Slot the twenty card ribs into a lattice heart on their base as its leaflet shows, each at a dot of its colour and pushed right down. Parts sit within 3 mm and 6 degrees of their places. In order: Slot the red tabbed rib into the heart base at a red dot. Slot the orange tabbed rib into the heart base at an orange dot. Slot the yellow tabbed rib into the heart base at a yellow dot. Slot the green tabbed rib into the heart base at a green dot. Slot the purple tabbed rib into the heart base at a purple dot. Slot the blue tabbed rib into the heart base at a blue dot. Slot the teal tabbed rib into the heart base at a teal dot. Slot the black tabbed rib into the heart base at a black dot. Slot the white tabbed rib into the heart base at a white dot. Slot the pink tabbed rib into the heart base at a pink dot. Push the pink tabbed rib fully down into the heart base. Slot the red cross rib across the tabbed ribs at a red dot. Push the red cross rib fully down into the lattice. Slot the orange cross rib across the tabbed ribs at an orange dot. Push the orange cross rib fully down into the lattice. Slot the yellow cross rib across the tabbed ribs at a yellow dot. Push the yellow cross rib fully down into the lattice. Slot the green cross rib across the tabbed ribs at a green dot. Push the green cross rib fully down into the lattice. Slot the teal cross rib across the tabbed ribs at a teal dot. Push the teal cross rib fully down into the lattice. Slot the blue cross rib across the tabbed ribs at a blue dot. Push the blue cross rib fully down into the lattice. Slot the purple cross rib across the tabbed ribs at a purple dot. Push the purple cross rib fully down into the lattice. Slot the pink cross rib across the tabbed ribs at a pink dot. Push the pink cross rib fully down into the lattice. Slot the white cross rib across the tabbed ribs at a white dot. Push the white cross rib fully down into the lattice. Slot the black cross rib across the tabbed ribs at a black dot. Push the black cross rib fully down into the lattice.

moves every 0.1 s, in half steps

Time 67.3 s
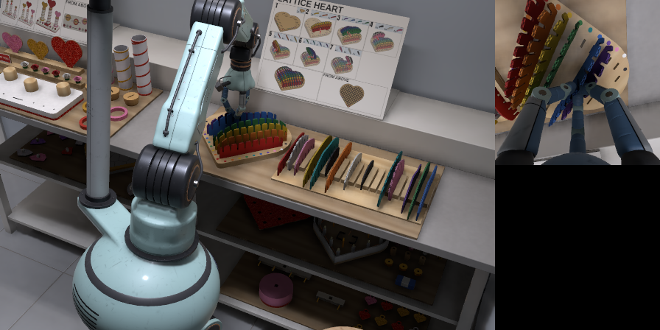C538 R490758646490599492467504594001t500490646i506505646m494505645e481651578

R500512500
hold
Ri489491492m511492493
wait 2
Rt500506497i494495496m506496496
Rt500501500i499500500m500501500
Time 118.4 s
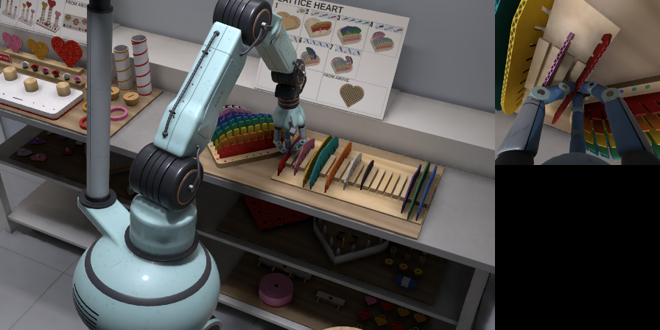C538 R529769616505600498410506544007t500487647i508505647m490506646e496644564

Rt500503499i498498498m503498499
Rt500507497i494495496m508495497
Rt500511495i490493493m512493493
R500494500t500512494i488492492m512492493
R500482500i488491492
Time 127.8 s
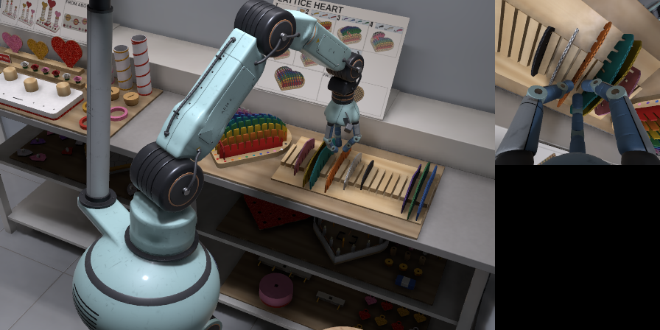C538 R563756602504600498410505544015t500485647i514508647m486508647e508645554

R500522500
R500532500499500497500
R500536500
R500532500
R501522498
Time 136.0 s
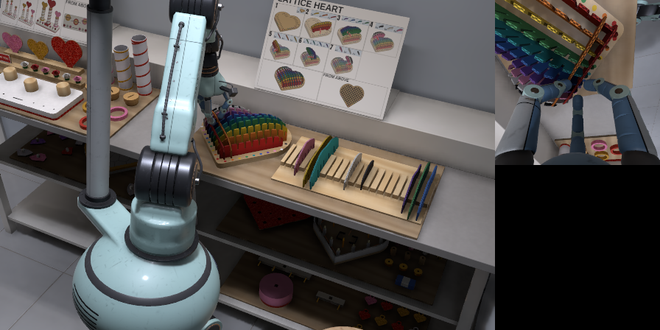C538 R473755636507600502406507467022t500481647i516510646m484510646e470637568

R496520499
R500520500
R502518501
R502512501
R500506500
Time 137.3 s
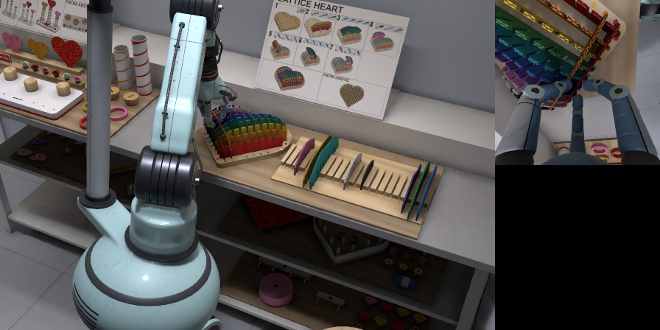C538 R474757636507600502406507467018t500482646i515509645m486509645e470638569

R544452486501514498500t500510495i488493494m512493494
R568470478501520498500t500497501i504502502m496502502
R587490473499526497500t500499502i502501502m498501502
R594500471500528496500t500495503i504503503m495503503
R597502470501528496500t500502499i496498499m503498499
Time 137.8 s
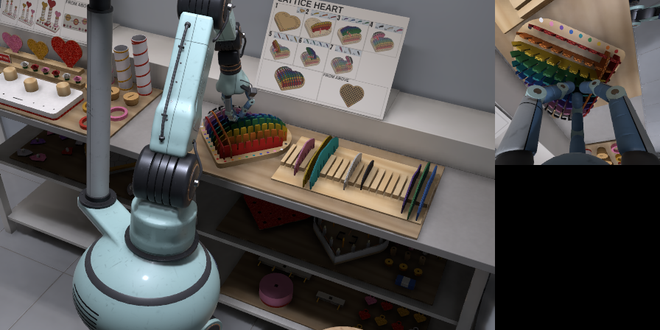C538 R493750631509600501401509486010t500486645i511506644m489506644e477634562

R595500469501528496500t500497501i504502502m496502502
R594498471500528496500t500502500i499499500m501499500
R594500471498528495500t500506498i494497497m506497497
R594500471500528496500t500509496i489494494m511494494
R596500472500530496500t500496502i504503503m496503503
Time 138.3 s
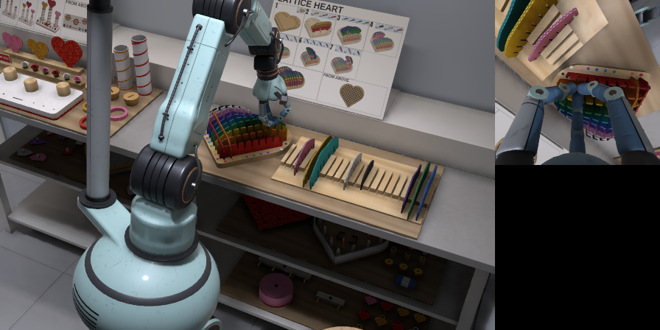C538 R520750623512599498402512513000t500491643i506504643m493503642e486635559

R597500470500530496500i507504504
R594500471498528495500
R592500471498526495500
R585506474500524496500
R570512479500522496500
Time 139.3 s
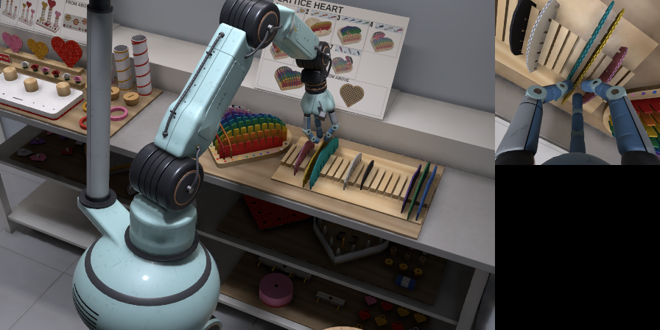C538 R551756613515599492411517543015t500484647i513508646m487508647e500644560

R500502500
hold
hold
hold
R497512501
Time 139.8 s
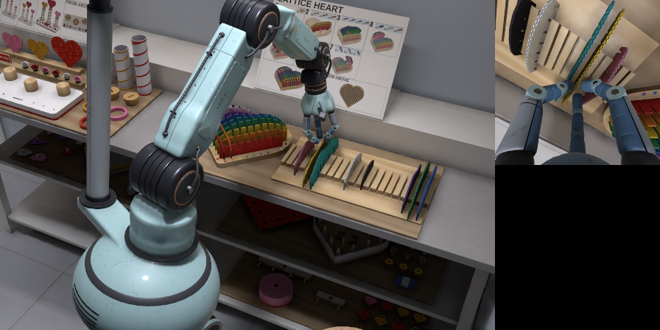C538 R551757613515599493411517543015t500484647i513508646m487508647e500644560

R497524503501500503500
R497528503
R500524500
R501518498
R502512501
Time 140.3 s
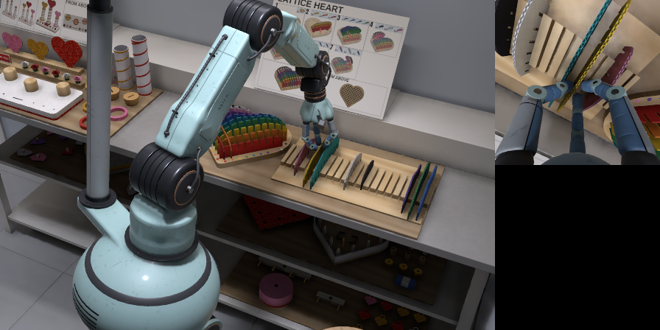C538 R550763613514599493411516543015t500484647i513508646m487508647e502647562

hold
hold
hold
hold
Rt500505500i496498500m505497500
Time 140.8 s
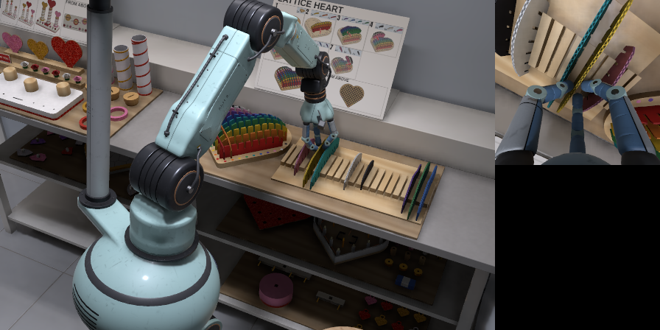C538 R550763614514599493411516543015t500484647i513508647m487508647e502647563

hold
Rt500505500i496497500m505497500
Rt500501500i495497500m506497499
Rm506496499
Rt500500499i495497499
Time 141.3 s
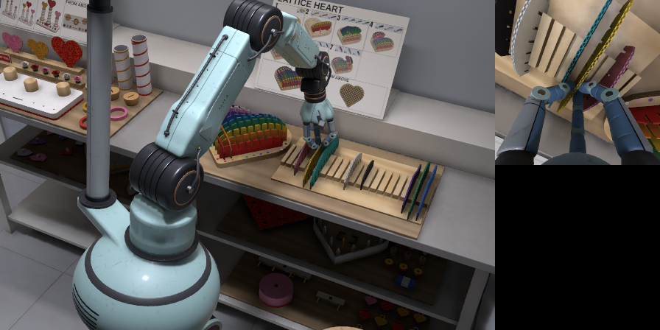C538 R550763614514599493411516543004t500487648i508505648m493505648e502647563

Rt500506498i495497497m505496497
Rt500510495i491494493m509494493
Rt500514493i486492490m514492489
R500488500
R498472499m513492491
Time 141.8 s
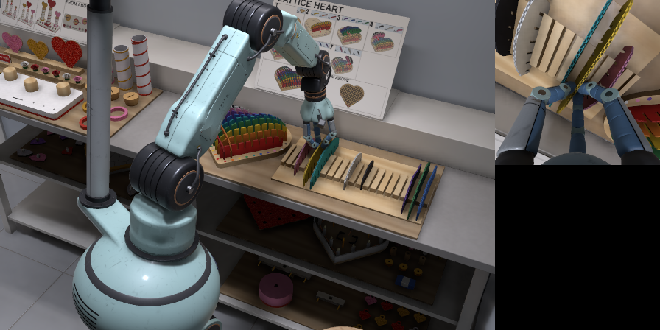C538 R550761613514599493411516543001t500489647i506504646m495504646e502647562

R498444499
R497422501
R486410508500494500500
R467414515500488500500
R438440528499480502500
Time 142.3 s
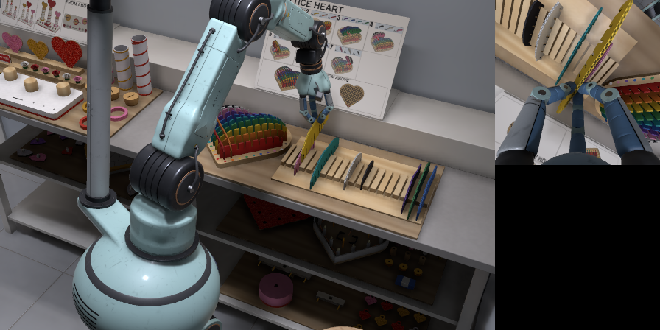C538 R545740616515599495409516538001t500489646i506504646m495504646e495638556

R415476539499474504500
R404492545501470503500
R402498544501468503500
R400500544500466504500
R400502546500466504500
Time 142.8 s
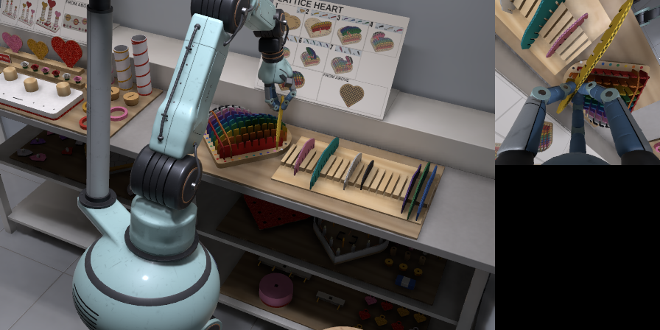C538 R518739628513599499401513509001t500489646i506504646m495504646e485634557

R401500546500468504500
R402500544500468504500
R402500544500468504500
R402500544501468503500
R407500542501470503500
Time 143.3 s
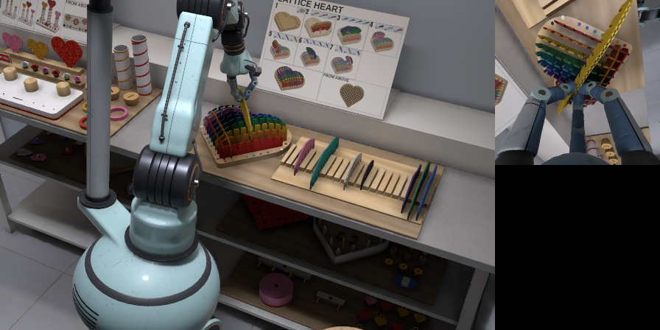C538 R491739640511599503403511479001t500489646i506504646m495504646e476634562

R415502539500472504500
R446512525499482504500
R474522512499492502500
R490522505
R497514501
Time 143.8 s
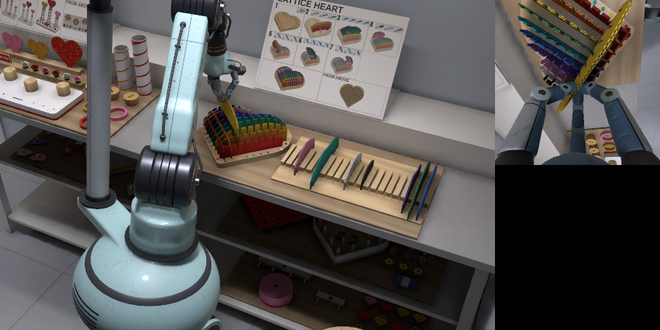C538 R480742645509600503406510468001t500489646i506504646m495504646e472637567

hold
R503502499
hold
hold
hold
R502506501
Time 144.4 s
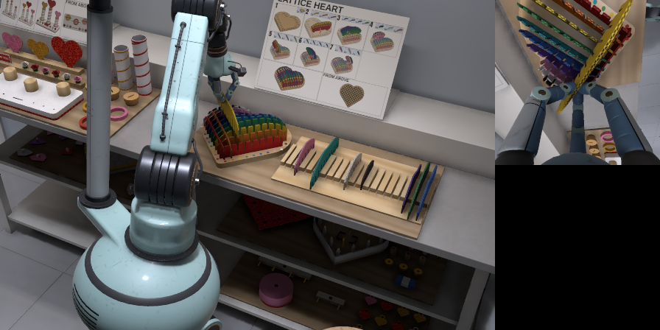C538 R481743645509600503406510468001t500489646i506504646m495504646e472637567

R501514503499498502500
R501522503
R500524500
R500532500
R500538500
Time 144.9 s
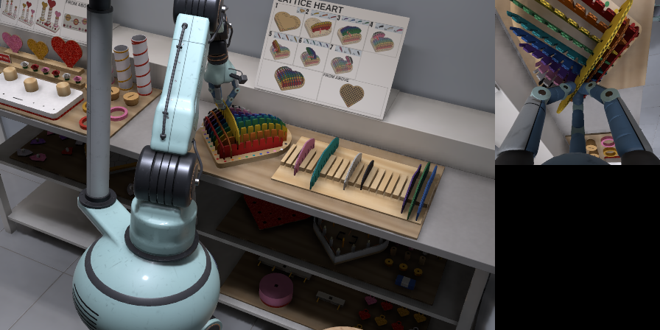C538 R481750645508600503406509467001t500489646i506504646m495504646e472640570

R500536500
R500530500
R500522500
R500514500
hold
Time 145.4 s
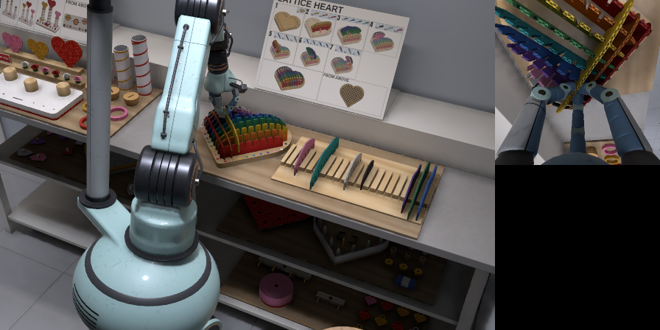C538 R481757645508600503406509467001t500489646i506504646m495504646e473643573

hold
hold
hold
Rt500506497i493495496m507495496
Rt500501500i499500500m501500500
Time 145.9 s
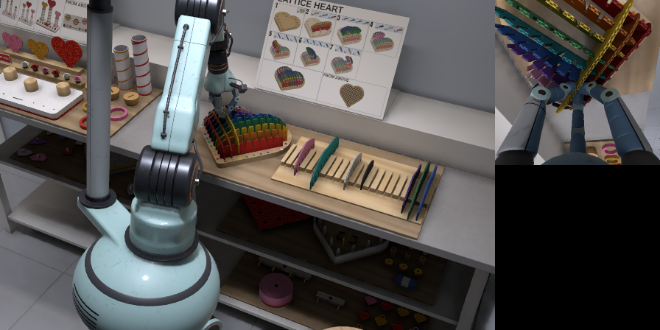C538 R481757645508600503406509467002t500489647i506505646m494505646e473643573

Rt500498500i502501500m498501500
Rt500496500i503502500m497502500
Rt500492499i508504499m491504499
Rt500492500i508504500m491504500
Rt500497500i507503501m491504501
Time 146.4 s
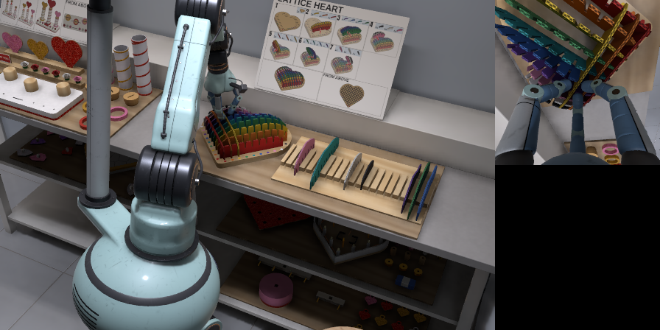C538 R481756645508600503406509467020t500480647i514509646m486509646e473643573

Rm496502501
Rm499500500
R498500499498500499500
R498494499
R497482501
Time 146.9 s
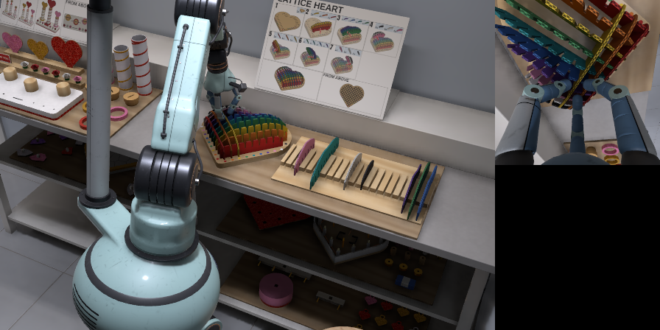C538 R481756645509600502406509467022t500481647i516510647m484510647e473643573

R492480499
R481488493
R478500492
R487510495
R498514499
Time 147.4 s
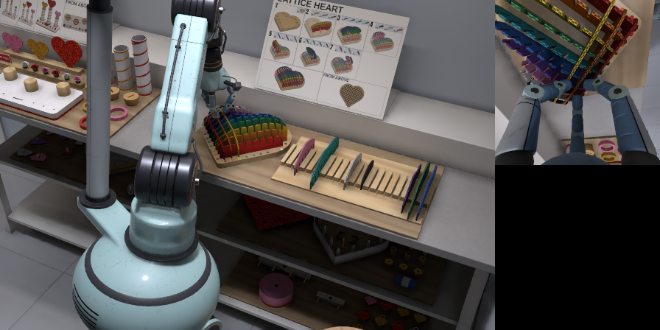C538 R477755643509600502406509467022t500481647i516510647m484510647e471641572

R502516501
R500516500
R500512500
hold
hold
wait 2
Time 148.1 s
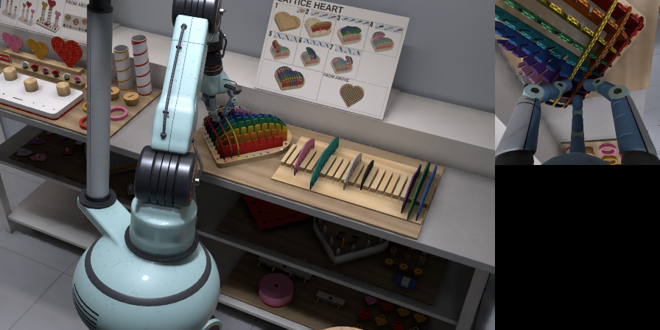C538 R477757644509600502406509467021t500482646i516510647m484510647e471642573

R500486500t500501500i497498499m502499499
R507472498500502500500t500505498i493496497m506496497
R533466485500506500500t500509496i488493494m511493494
R565470469499510502500t500510496i488493493m512493494
R588482460499514502500t500497502i502501502m497502502
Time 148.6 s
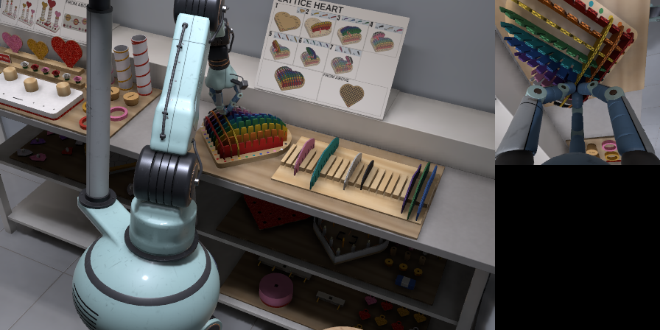C538 R482752641509600502405509470004t500488644i507505643m491505642e474638568

R595494457500516500500t500499501i500500501m499501501
R596500455500516500500t500495503i507504504m494504504
R599500454500516500500
R600500454500516500500
R598500456498516499500
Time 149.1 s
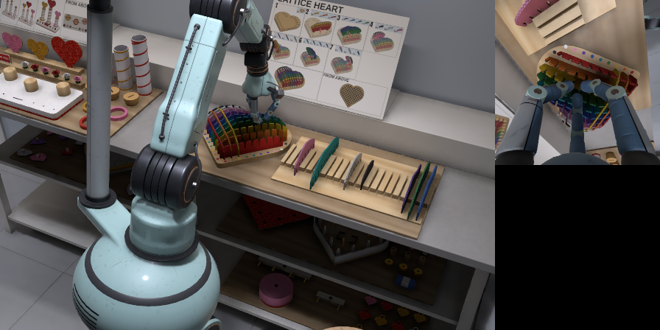C538 R511750628507600501401507486014t500485646i513507646m487507646e484636561

R600500454498516499500
R600500454500516500500
R599500454500516500500
R599500454500516500500
R598500456500516500500
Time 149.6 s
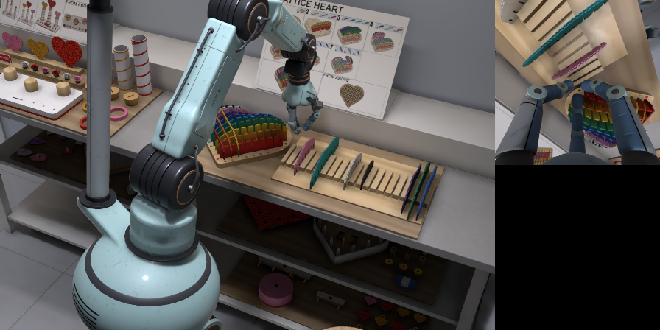C538 R536750617507600500400507499015t500484647i513508646m486508646e495638557

R600502454498516499500
R599500454498516499500
R596500455500516500500
R598500456501516498500
R600502456501518498500
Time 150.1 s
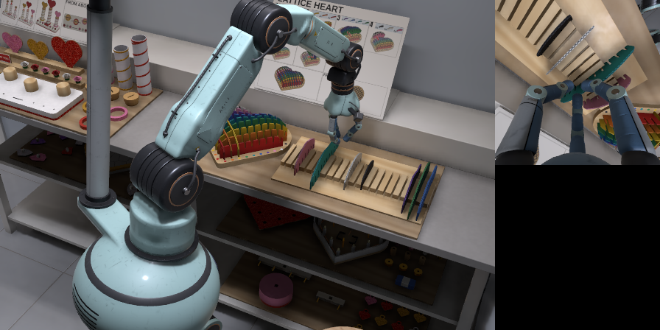C538 R566750603506600499402506516015t500484647i513508646m486508646e507644553

R598500456500516500500
R599500454500516500500
R598500456500516500500
R597500457500516500500
R598502456501516498500
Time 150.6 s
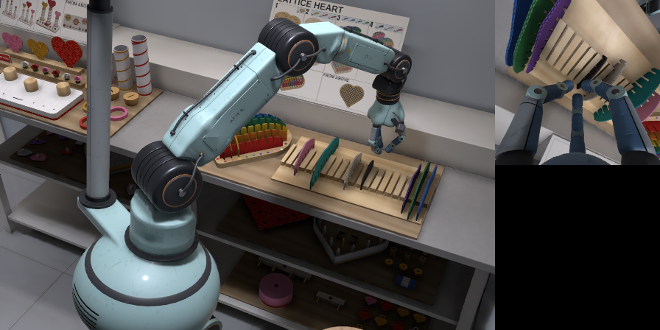C538 R590750593504600498405505530015t500484647i513508646m486508646e522656550

R599502454501516498500
R593502456498516499500
R585506461498514499500
R553520477501508498500
R526532488501504498500
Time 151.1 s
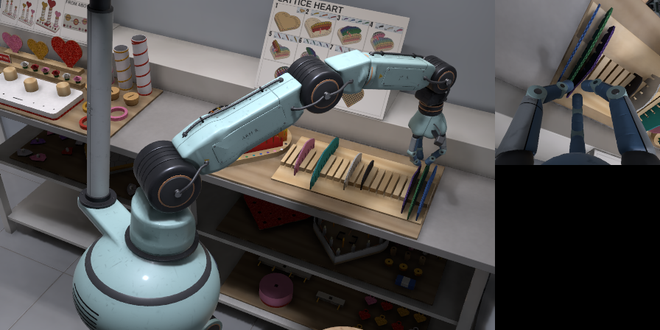C538 R615751581504600497410505543015t500484647i513508646m486508646e535676546

R508526496
R502516501
hold
hold
hold
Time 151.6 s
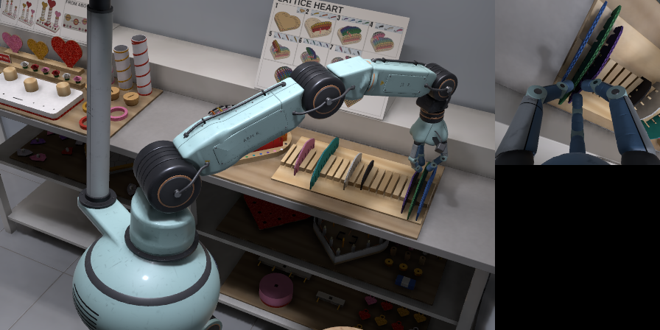C538 R617756581504600497410505544015t500484647i513508646m486508646e536678546

R500510500
R503520499
R503524499
R500522500
R500516500501500498500
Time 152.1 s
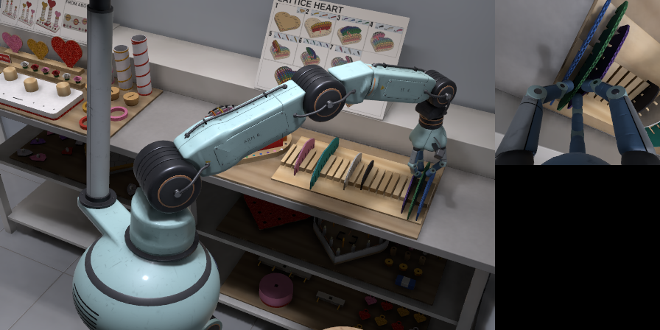C538 R617761580505600497410505544015t500484647i513508646m486508646e537680547

R500510500
hold
hold
hold
Rt500505500i496498500m504498500
hold
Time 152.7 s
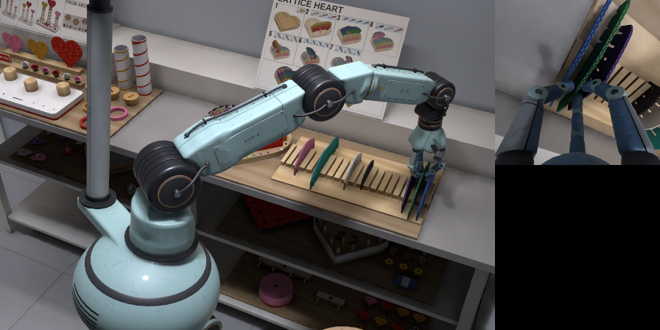C538 R617762580505600498410506544011t500487647i512507647m488507646e537680547

Rt500505500i496498500m504498500
Rt500501500i496498500m504498500
Ri501500500m504497500
Ri501500500m505497500
Rt500500499m505496499
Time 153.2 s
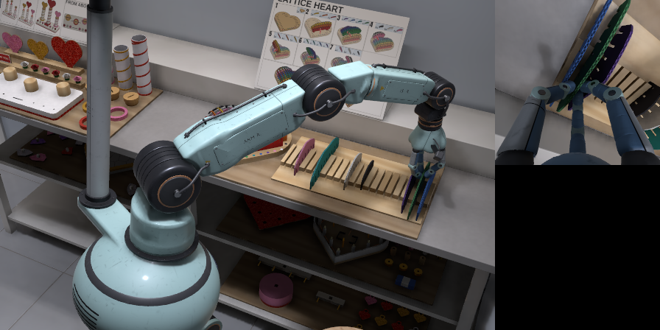C538 R617762580505600498410506544006t500488647i510506647m492505648e537680547

Rt500505498i495497498m504497497
Rt500509496i490494495m508494494
Rt500513494i486492492m512492491
R500492500i488492492m513491491
R500480500
